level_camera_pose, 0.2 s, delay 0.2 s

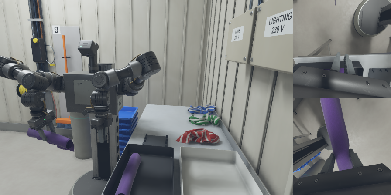R -488 430 869, 10 97 24, -39 26 -88, 44. L -207 431 834, 0 100 0, 41 0 91, 13. Base. Camera 558, 0 25 97, 100 -1 0
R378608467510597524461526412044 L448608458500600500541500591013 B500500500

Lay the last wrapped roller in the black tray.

R378607467510597524461526412038 L448608459500600500541500591013 B500500526
